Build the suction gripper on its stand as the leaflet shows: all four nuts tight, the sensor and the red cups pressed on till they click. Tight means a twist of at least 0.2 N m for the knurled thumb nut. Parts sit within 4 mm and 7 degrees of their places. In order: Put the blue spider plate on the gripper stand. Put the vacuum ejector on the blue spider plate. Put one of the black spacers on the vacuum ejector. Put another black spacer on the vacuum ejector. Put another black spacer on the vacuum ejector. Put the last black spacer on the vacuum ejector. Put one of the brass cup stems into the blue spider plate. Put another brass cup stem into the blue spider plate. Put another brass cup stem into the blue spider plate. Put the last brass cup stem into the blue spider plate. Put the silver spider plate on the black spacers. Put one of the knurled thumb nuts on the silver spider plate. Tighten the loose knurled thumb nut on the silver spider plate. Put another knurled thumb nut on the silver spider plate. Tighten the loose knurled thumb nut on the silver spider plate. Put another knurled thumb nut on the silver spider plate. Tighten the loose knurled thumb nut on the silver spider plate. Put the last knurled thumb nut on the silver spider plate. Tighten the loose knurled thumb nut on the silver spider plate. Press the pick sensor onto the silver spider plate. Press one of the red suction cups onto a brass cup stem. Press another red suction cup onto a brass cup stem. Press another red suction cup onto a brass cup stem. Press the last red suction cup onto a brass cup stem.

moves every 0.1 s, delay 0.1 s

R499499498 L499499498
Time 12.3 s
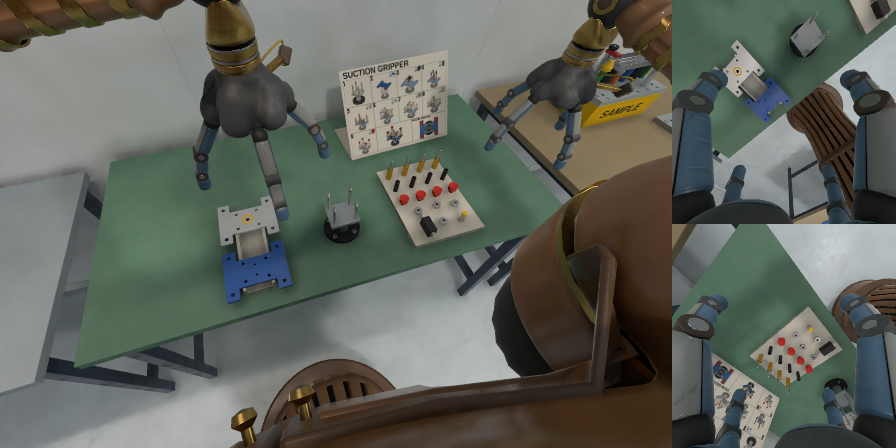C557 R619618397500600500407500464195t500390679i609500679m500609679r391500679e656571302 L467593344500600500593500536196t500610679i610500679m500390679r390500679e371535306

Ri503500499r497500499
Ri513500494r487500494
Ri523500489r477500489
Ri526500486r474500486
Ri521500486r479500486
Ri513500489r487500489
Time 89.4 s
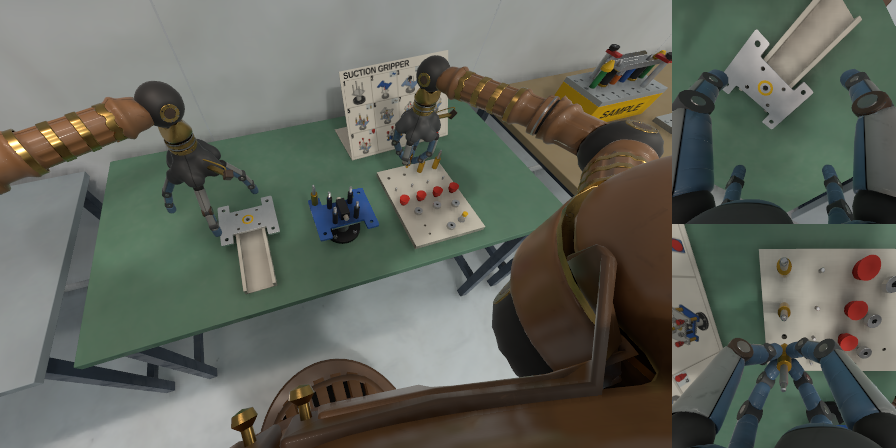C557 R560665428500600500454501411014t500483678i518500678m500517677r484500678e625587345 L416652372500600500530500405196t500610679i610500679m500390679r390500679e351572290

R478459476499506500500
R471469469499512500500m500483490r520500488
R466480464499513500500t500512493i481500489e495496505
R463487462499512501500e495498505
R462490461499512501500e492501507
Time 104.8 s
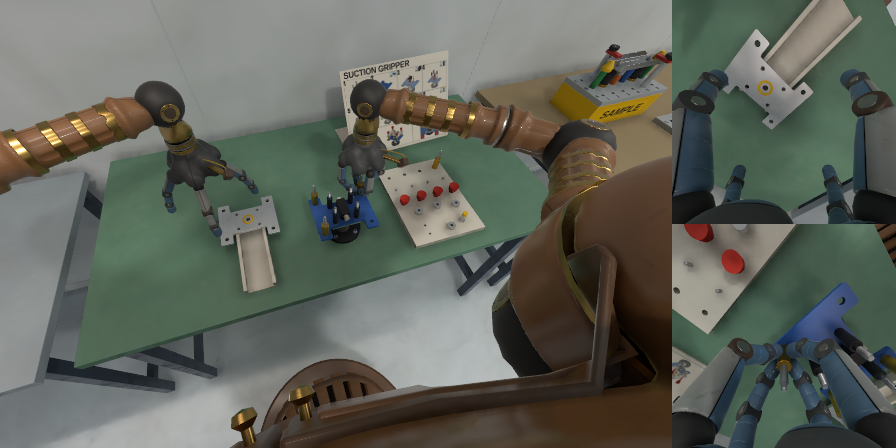C557 R517663393500600500405500469014t500483677i517500677m500517678r484500676e614593353 L416652372500600500530500405196t500610679i610500679m500390679r390500679e351572290

R500499499500497500500t500504498i494500497m500494497r506500497
Rt500499500i501500500m500501500r499500500
R499498499t500499500i501500500m500501500r499500500 L501500499
R500489499t500498500i502500500m500501500r499500500 L505506500
R500476499t500498499i502500499m500502499r498500499 L510513502
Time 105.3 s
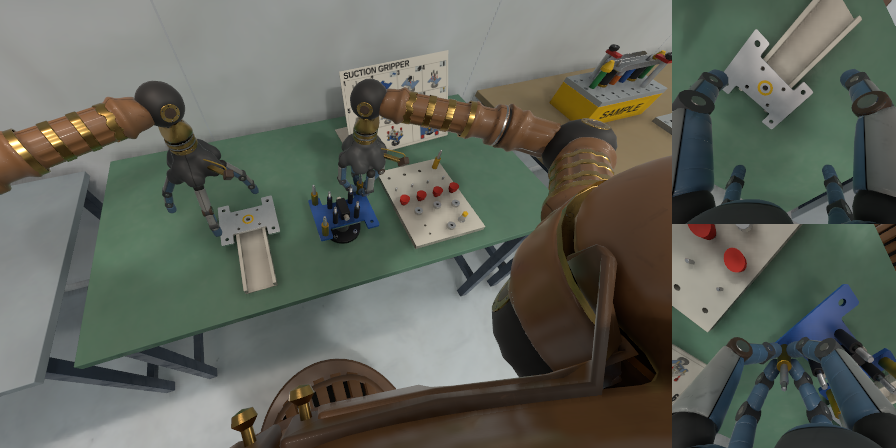C557 R517663393500600500406500467018t500481678i519500678m500519678r482500677e614592353 L416652372500600500530500405196t500610679i610500679m500390679r390500679e351572290

R500463498t500496499i504500499m500504499r496500499e500479506 L512516503
R500454499t500497500i503500500m500503500r497500500 L513517503
R502449501t500497501i503500501m500504501r497500501 L514517503
R508450504500499500500t500497501i502500501m500503501r497500502 L514518503
R519460511500495500500i502500501m500503501r497500502e508477498 L514518504
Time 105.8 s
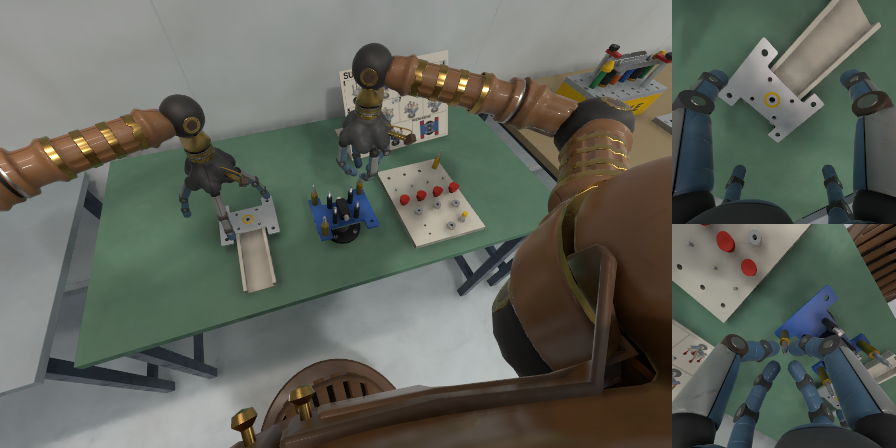C557 R518642393500600500406500467026t500477678i523500678m500522678r478500677e614582355 L423661374500600500530500405196t500610679i610500679m500390679r390500679e356577295

R530474518500490500500t500498501i502500501e513482493 L513517504
R539490523500487500500r498500501e517493488 L512515503
R543504525500487500500e517502486 L510512502
R544511525500487500500e516504486 L505506501
R543513525500487499500
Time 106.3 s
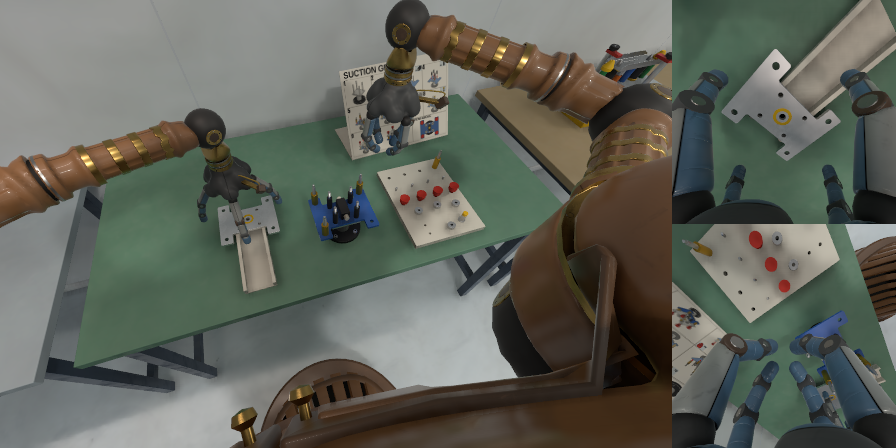C557 R535632404500600500413500450031t500474679i525500679m500525679r475500679e623575349 L429671377500600500530500405196t500610679i610500679m500390679r390500679e361582300

R542513525501487499500
R542513526501487500500
R543513526501487500500e507501493
R543513525501487499500
R543513525501488499500
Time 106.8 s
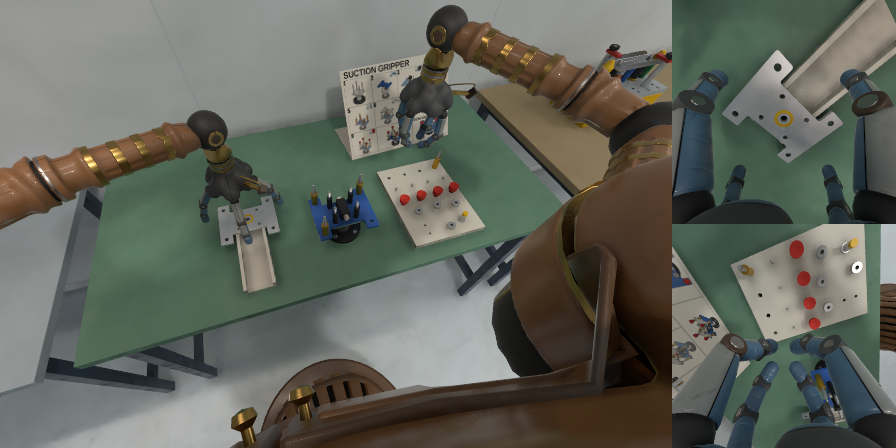C557 R559640419499600499429499430031t500474679i525500679m500525679r475500679e630577342 L430671377500600500530500405196t500610679i610500679m500390679r390500679e361583300

R543513525501488499500
R542515525501487499500e499503500
R539519524501487499500e497503502
R531527519502490499500e495511503
R521534513502494500500e494516503
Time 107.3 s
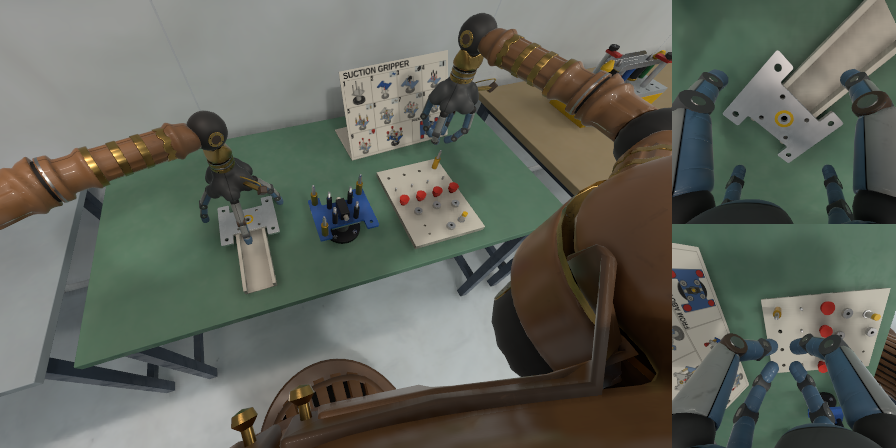C557 R582649433500600499449499414031t500474679i525500679m500525679r475500679e631579341 L430671377500600500530500405196t500610679i610500679m500390679r390500679e361583300

R512538506501497499500
R504538502
R499531500
R498522498
R499511498
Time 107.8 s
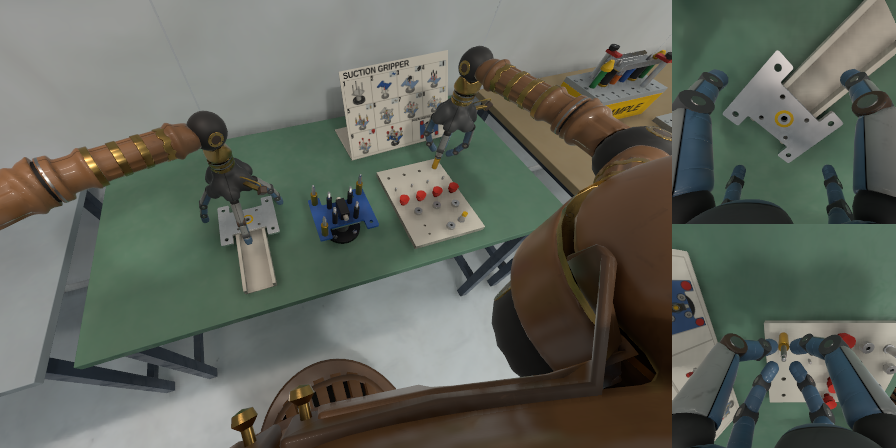C557 R589669437500600499454499411031t500474679i525500679m500525679r475500679e629588341 L430671377500600500530500405196t500610679i610500679m500390679r390500679e361583299

R499503498501500500500
hold
hold
hold
R499506499 L500508499t500497500i497500500m500503500r503500500
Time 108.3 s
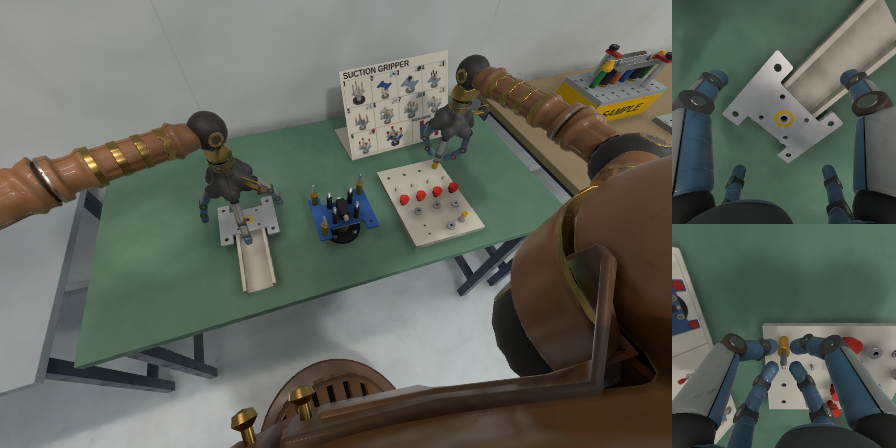C557 R589672437500600500454500411031t500474679i525500679m500525679r475500679e629590340 L430671377500600500530500405196t500610679i610500679m500390679r390500679e361583300

R499514499e494506504 L500516498t500494500i495500500m500505500r505500500
R499517499e494506504 L499520498
R499514499t500503500i498500500m500498500r503500500 L499519499t500501500i499500500m500501500r501500500
R499508499t500505500i495500500m500495500r505500500 L499517499t500496501i491500502m500509502r509500502
R500504499t500505500r505500500 L499514498t500497500i497500500m500503500r503500500
